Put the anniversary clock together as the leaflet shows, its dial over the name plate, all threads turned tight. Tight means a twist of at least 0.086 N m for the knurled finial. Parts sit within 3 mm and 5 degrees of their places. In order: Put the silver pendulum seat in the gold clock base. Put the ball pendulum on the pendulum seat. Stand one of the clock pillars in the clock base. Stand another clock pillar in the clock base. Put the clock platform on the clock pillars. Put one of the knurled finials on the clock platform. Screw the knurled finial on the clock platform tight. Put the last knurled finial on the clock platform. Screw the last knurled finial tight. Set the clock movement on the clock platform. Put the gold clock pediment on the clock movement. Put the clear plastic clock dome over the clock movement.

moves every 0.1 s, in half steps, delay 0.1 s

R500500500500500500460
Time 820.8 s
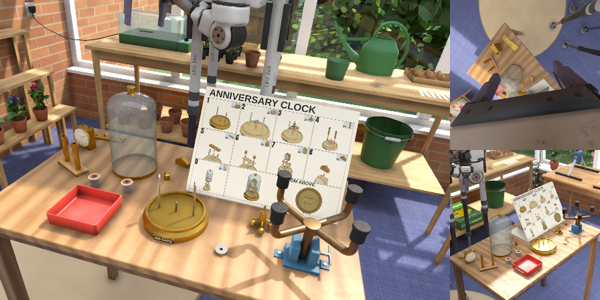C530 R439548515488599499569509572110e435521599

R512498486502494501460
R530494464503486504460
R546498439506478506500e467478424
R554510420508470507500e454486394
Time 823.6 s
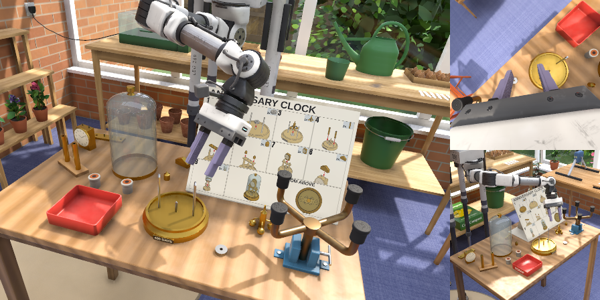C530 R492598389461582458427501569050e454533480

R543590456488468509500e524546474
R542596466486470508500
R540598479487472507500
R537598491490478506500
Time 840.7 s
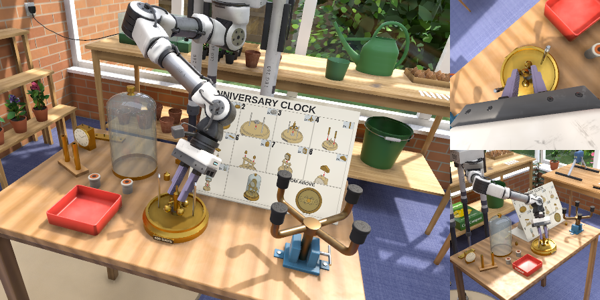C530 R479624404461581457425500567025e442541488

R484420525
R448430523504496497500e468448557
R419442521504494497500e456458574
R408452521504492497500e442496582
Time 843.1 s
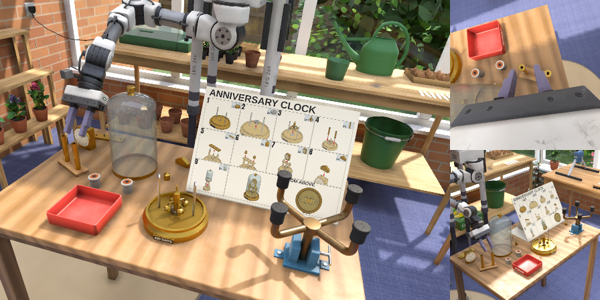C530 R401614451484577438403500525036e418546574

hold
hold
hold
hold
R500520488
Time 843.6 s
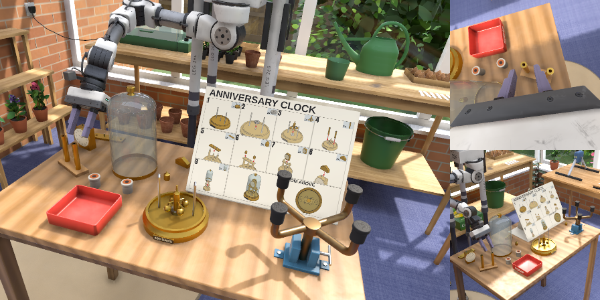C530 R402615452485576437403500524036e418547575

R499540477
R497548473
R495544476500500500464
R495530484
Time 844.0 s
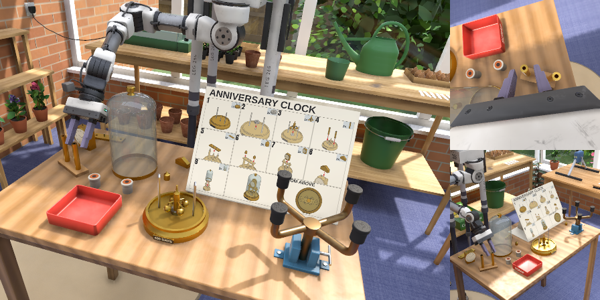C530 R402623447485577438403500524036e416552571

R499520490
hold
hold
R500500500
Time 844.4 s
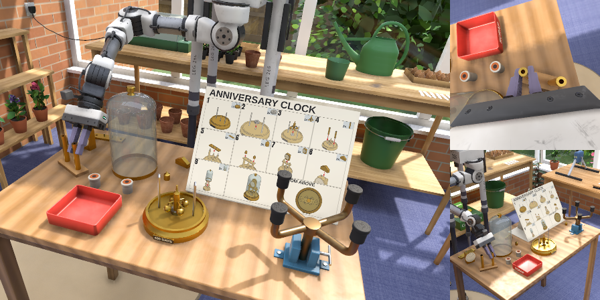C530 R401626446485576437403500524014e416555568

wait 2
R500478500
R499456497
R493442487
R487442470500502500500
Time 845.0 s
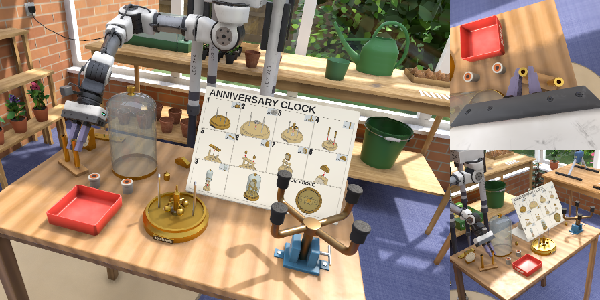C530 R401622445485576437403500524014e416552568

R490450441
R500456419498502499500e494480430
R525464415
R549464422499502502500
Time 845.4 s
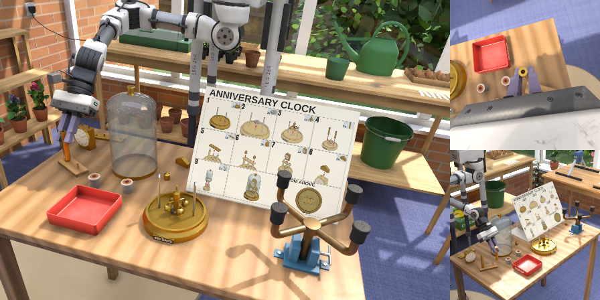C530 R400612435485577438403501525014e415547559

R570468434
R580470444
R588472453e508476445
R593474461500498500500
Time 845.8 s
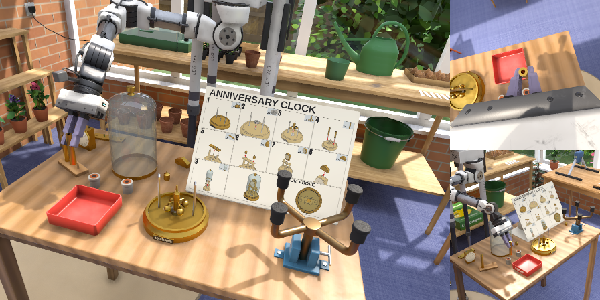C530 R413605420483576438403500526014e415544545

R597476467500496500500
R596476472
R597476474500496500500
R599480475500496500500e516484447
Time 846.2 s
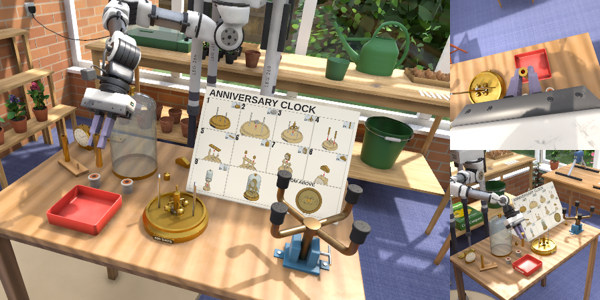C530 R433600412484576437403500524014e417540534

R600482478500494500500e518482448
R595484482500494500500e519484451
R581488486500494500500e516490459
R567494487498494499500e515494465
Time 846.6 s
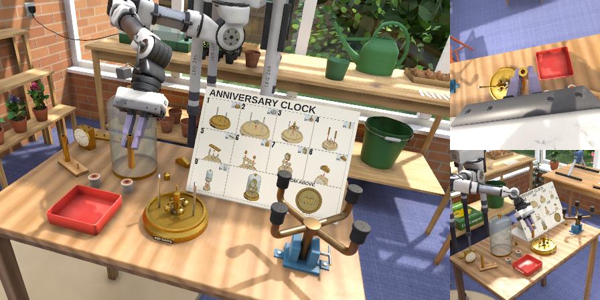C530 R453596408486577437402500521014e421536523

R544498491e509500475
R528502495500498500500
R513502498500498500500
hold
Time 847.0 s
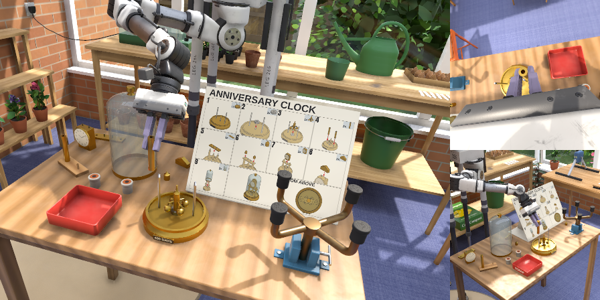C530 R464595405488576436402500518014e423536518

hold
hold
hold
R513504498
R524510498
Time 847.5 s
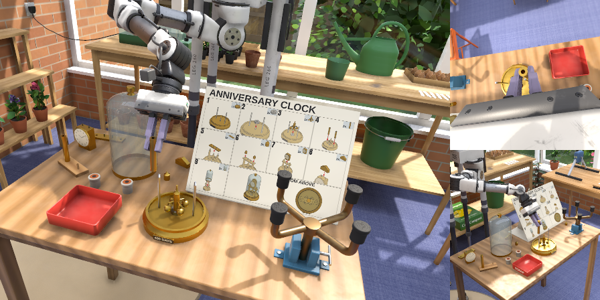C530 R464595405489576436402500517014e423536517

R520514497
R507516499
R502512501
R501510503
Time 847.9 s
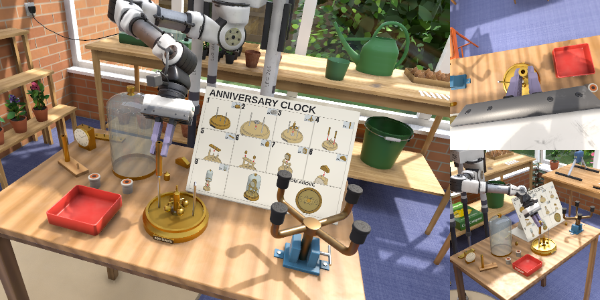C530 R468598405489576436402500517014e424538515

hold
hold
R500504500
R502498501
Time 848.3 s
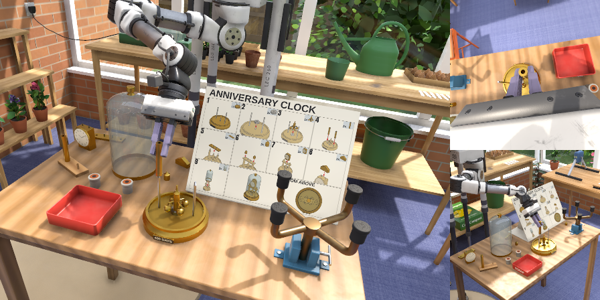C530 R468598405489575435402500517014e424538515

R503500499
R503504499
R502508501
R502510501
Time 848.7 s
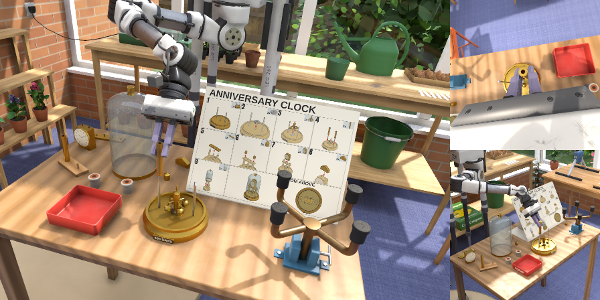C530 R468598405489576436402500517014e424538515

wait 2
R500504500
R497498501
R495500502
R495502502
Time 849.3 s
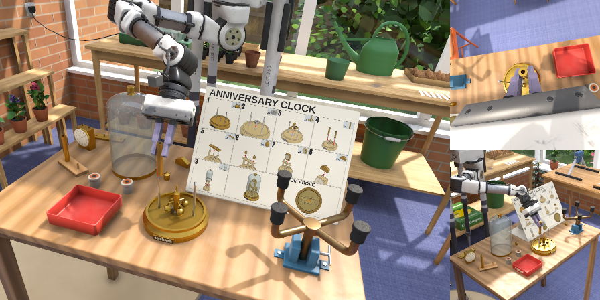C530 R468598405489576436402500517014e424538515

R497506501
R498510499
hold
hold
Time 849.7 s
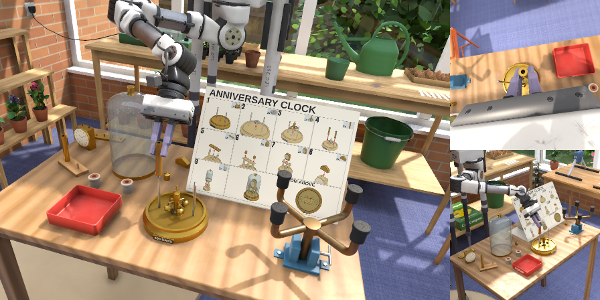C530 R467598405489576436401500517014e424538515

R498504499
R499498497
R500500496
R502504497
R501506498
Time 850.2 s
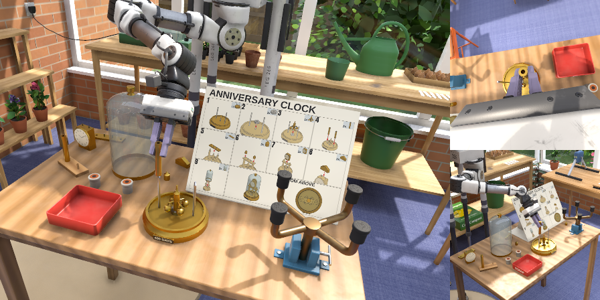C530 R467598405489576436402500517014e424538515

R500510500
hold
hold
R502504501
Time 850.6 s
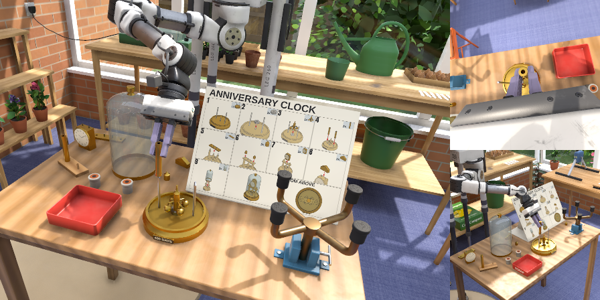C530 R467598405489576436402500517014e424538515

R501498503
R503500504
R502502505
R501506503
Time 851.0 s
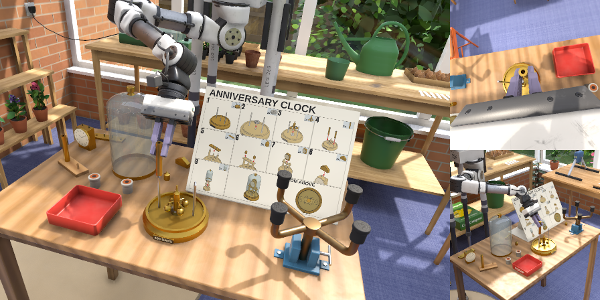C530 R468598405489576436402500517014e424538515

R499510502
hold
hold
R501504498
R499498497
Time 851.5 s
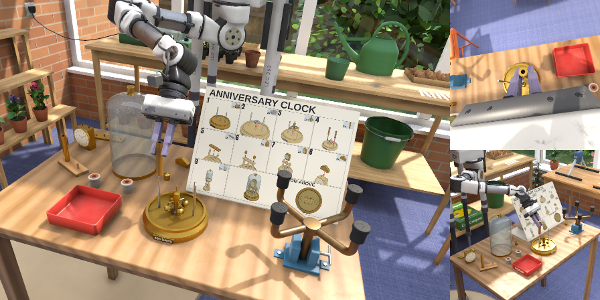C530 R468598405489576435402500517014e423539516

R500500496
R501502494
R502506497
R501510498
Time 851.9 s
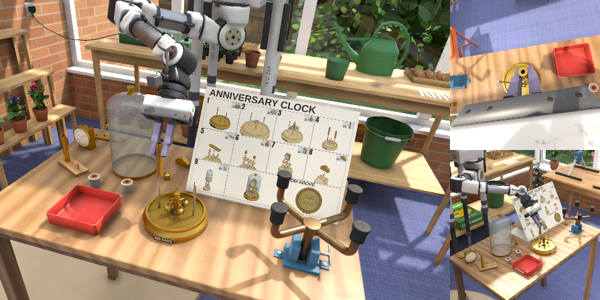C530 R468598405489576436402500517014e424538515

R500510500
hold
hold
R500504500e502492501
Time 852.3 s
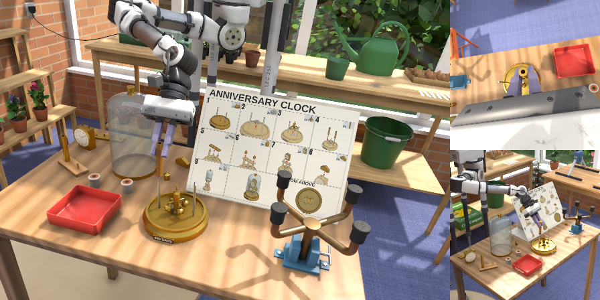C530 R468598405488576436402500517014e424539515

R497498501
R496500503
R495502504
R498506503
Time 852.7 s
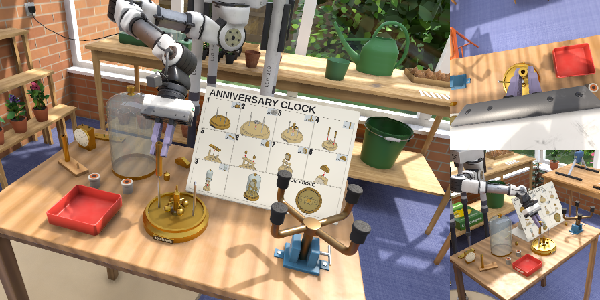C530 R468598405489576436402500517014e424537515

R499510502
hold
hold
hold
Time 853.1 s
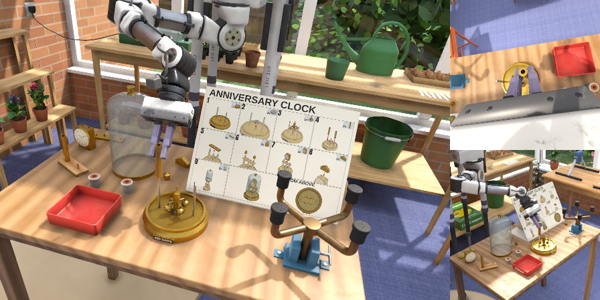C530 R467599405489576436402500517014e424538515

hold
R500526500
R500552500
R499574502
R499602502
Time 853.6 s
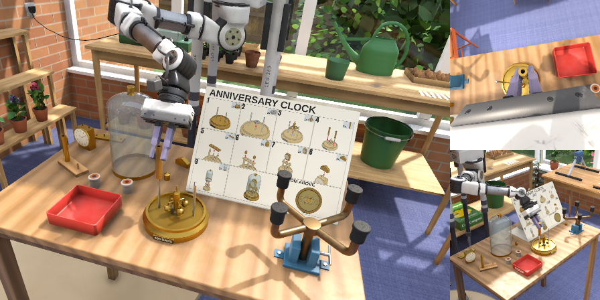C530 R467600405488575435401500517014e423540515

R499618502
R499574497
R502542501
R501532498
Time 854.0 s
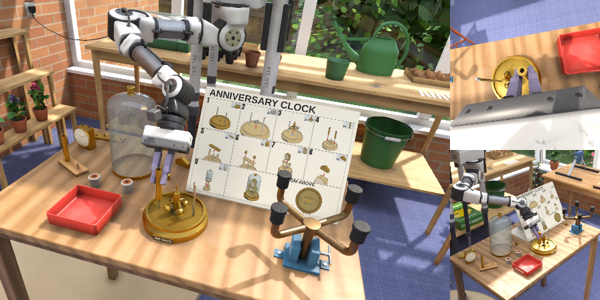C530 R467619405489576436402500517014e423551513

R501522498
R502512501
R502504501
hold
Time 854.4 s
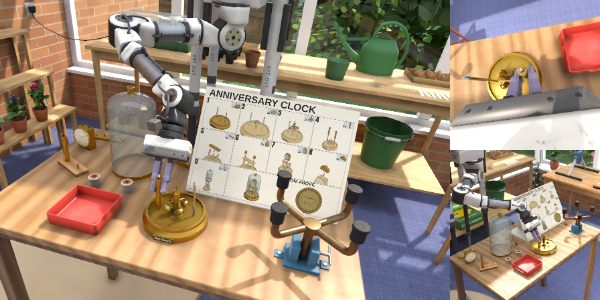C530 R467624405489576436402500517014e423554513

hold
hold
R500502500
R500504500
R500504500
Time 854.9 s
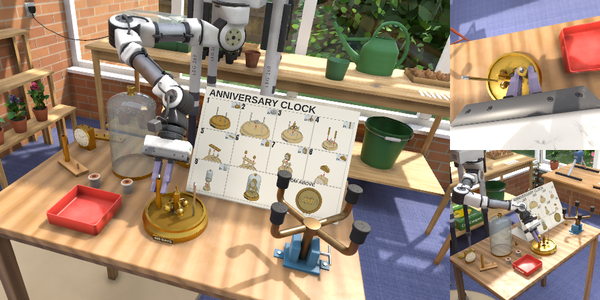C530 R467624405489576436402500517014e423555513

hold
hold
R502506501
R502510501
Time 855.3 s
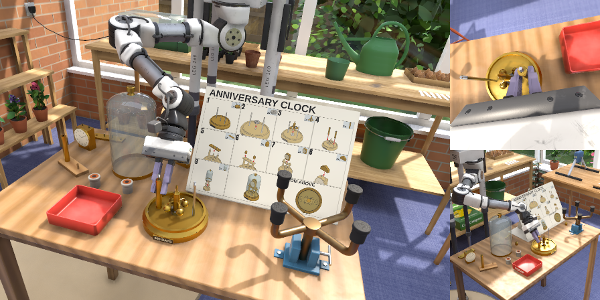C530 R467625405489576436402500517014e423555513

hold
hold
R501506498503500499511
hold
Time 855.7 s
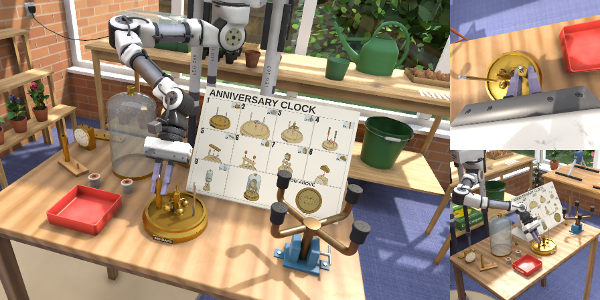C530 R467625405489576436402500518014e423555513

R500506500500500500500
hold
hold
hold
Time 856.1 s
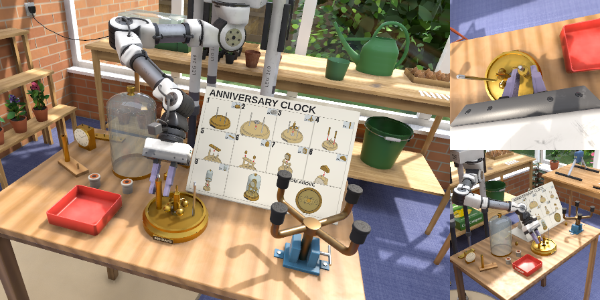C530 R467626405489576436402500518025e423556512

R501484507
R504458518
R503432527500500500512
R498418531
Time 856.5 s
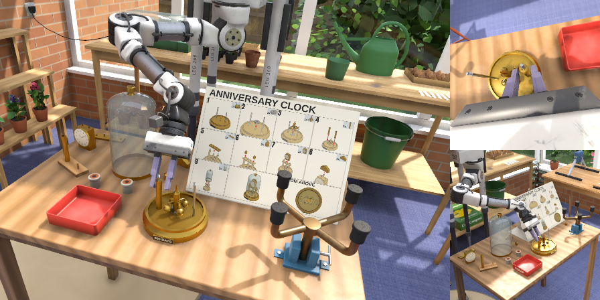C530 R468621408489576436402500518025e423553514

R477418524500504500500
R442426509500510500500
R413440499503514499500e494450540
R396454501503518499500
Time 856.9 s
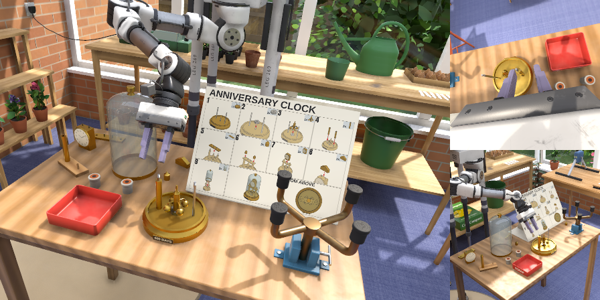C530 R460604412486576437402500522037e421542521

R390466507500518500500
R388478515500518500500
R389488522503518499500
R389494529503518499500e491492548
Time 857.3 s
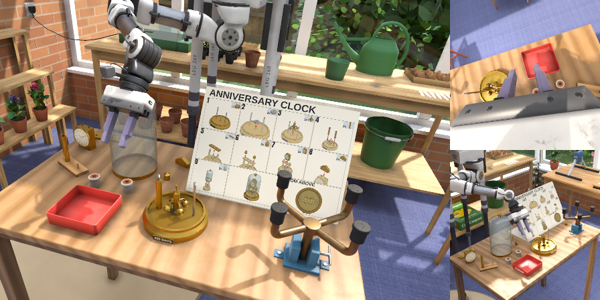C530 R437598414478577440406500534037e419537531

R392500538502518501500
R396506547502518501500
R401514557500518500500
R406522564500520500500e493508561
